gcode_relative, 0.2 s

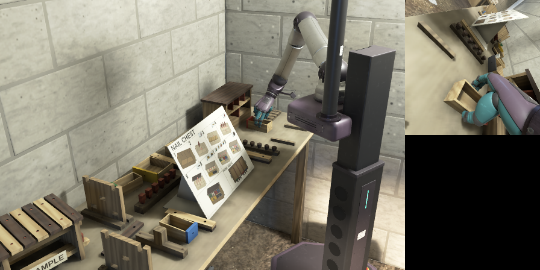R 522 -37 40, 24 9 -97, -37 93 0, 54, tips 15 12 124, 23 80 125, 6 80 125, -9 40 59, -21 39 53. Base. Camera -1007 1295 930, 76 -49 -43, -55 -83 -3

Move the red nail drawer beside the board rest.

G91 G1 X-0.1 Y0.1 Z3.2 A0.0 B0.0 C0.0 S38.6
